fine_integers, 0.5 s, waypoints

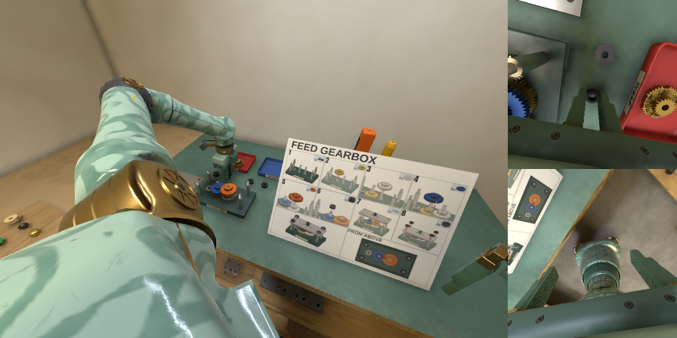R 411 -26 249, 0 0 -100, 0 -100 0, 110. L 309 638 26, 0 1 -100, 77 64 0, 19. Base. Head 62 39. Camera 132 76 524, 37 69 -63, 88 -47 0
41085,-2619,24901,31412,-5,-18,11000,30891,63822,2585,-13322,-28419,-97,1881,0,0,0,10817,6767

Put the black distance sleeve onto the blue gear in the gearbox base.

41066,-2643,24912,31416,-4,-8,11000,26545,58642,9060,-13318,-28408,-93,2,-6,4,1,10813,6767
